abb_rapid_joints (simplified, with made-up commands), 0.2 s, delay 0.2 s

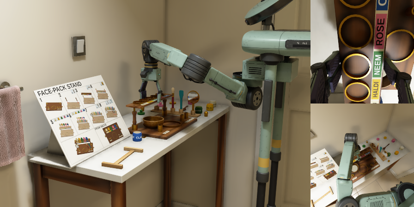R joints -72 115 76 105 63 97 -126, 660 108 933, 0 1 -100, -100 2 0, 73. Torso joints 545. Base. Camera -208 1742 1324, 45 -87 -22, -89 -46 0
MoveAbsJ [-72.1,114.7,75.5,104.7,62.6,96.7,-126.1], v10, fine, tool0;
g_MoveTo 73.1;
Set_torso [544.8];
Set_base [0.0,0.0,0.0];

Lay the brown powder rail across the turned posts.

MoveAbsJ [-72.5,113.9,76.1,105.5,63.3,95.6,-126.2], v20, fine, tool0;
g_MoveTo 64.6;
Set_base [-0.1,0.2,0.0];
